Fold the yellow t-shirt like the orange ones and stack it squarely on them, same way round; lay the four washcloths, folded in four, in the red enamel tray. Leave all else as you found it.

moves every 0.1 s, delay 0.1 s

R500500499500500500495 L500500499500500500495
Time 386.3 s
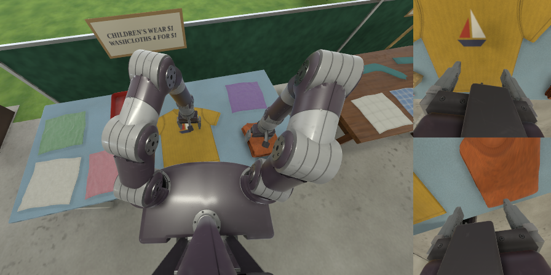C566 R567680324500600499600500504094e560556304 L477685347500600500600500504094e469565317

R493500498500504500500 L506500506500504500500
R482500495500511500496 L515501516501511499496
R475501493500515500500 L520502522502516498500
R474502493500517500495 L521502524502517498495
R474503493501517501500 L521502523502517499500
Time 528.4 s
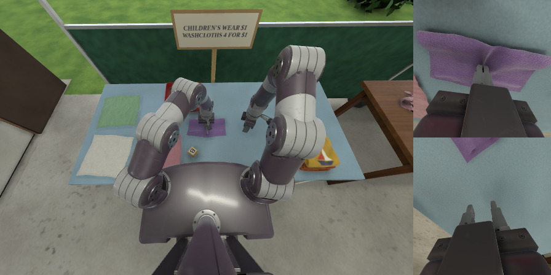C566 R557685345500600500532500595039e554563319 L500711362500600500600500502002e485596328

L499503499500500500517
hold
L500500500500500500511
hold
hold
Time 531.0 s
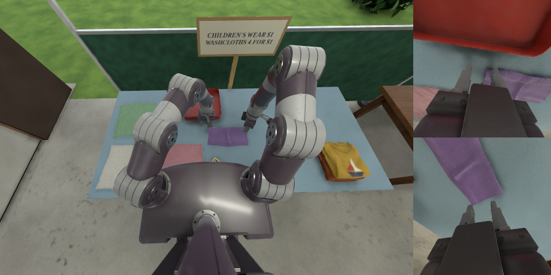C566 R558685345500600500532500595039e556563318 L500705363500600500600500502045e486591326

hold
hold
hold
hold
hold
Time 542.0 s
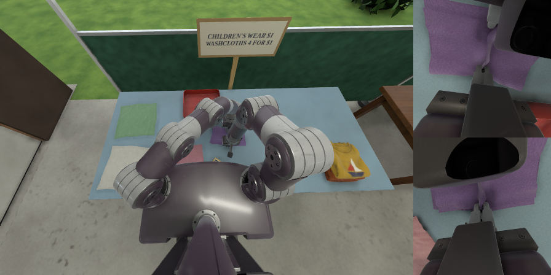C566 R535714331500598517600500504009e538589306 L536714357500600494400500497005e503611320

hold
hold
hold
hold
hold
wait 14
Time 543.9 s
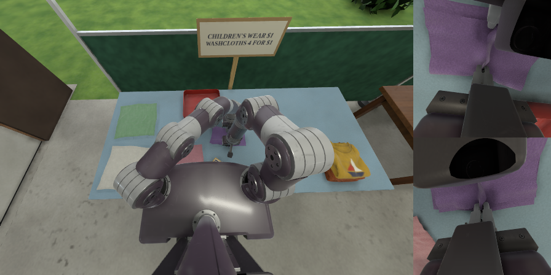C566 R535714331499598517600500504009e538589306 L536714357500600494400500497005e503611320

hold
hold
hold
hold
hold
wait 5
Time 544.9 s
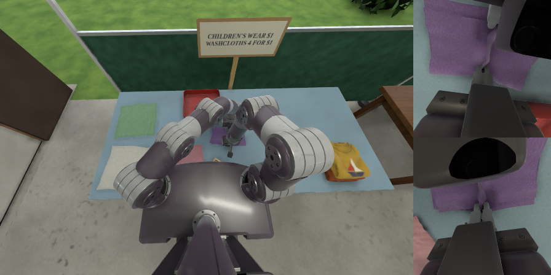C566 R535714331499598517600500504009e538589306 L536714357500600494400500497005e503611320

hold
hold
hold
hold
hold
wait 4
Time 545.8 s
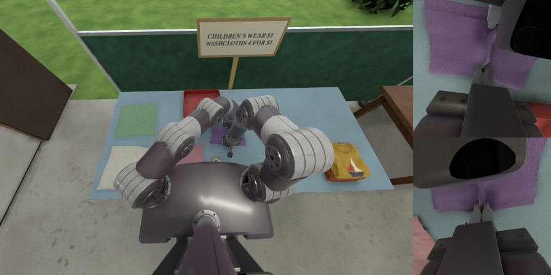C566 R535714331499598517600500504009e538589306 L536714357500600494400500497005e503611320

hold
hold
hold
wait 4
R499497500 L499496499
R499490500 L499489499
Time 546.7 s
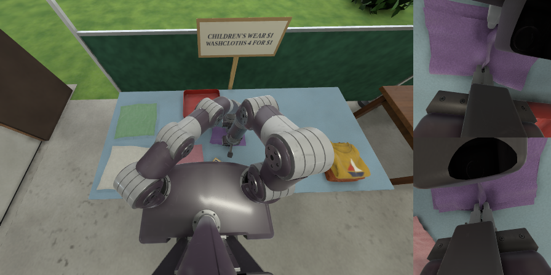C566 R535714331499598517600500504009e538589306 L536714357500600494400500497005e503611320

R499485500 L500485500
R500483500 L500484500500500500495
R500485499 L499484499
R500486499 L499486500
R499491499e498489506 L499492499e499496500
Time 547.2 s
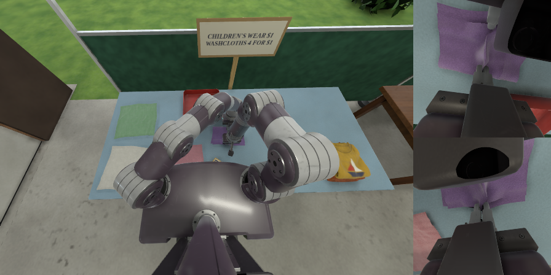C566 R535707331499598518600500504008e538582305 L535706357500600494400500497003e503604320

L500497499
hold
hold
R500500500
R500498500 L499498500
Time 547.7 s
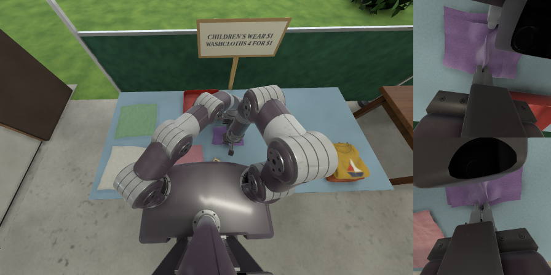C566 R535705331499598518600500504008e538580306 L535705357500600493400500497003e502603319

R501487500500498500500 L499487501500497499500
R501476500500495500500 L498476501500494500500
R501472501500493500500 L496471500500493500500
R500473501500493500500 L494472501500494500500
R500475503500492499500 L492475502499493500500
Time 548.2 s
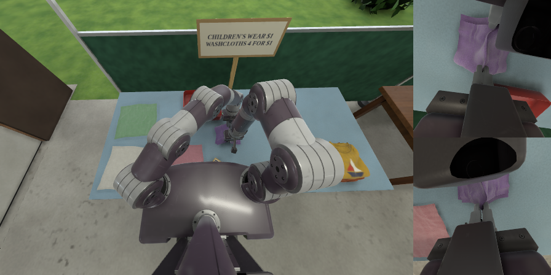C566 R535695332498598518599500511009e539573303 L534695357501600494401500489003e501596319

R500477504500491499500 L491477503499491500500
R499479505500487498500 L489479503500487499500
R498480506501484497500 L487479503501484498500
R497481508501482497500 L484480504502482498500
R496482511501482497500 L481481505501482498500
